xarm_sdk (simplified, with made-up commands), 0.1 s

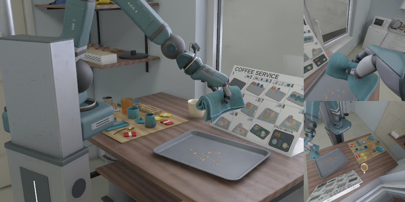R 268 -449 258, 49 -11 -87, -22 -98 1, 9, tips 20 28 125, 22 52 126, 5 53 123. Base. Camera -769 -852 586, 80 53 -29, 54 -84 -2
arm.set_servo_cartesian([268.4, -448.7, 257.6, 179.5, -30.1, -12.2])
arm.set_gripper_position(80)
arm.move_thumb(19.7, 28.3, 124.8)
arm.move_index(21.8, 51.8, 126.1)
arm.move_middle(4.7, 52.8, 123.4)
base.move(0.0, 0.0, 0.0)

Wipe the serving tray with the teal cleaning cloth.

arm.set_servo_cartesian([308.6, -403.7, 256.8, 179.9, -30.0, -6.1])
arm.set_gripper_position(2)
arm.move_thumb(19.8, 65.2, 109.1)
arm.move_index(17.8, 25.3, 112.3)
arm.move_middle(4.6, 47.0, 120.0)
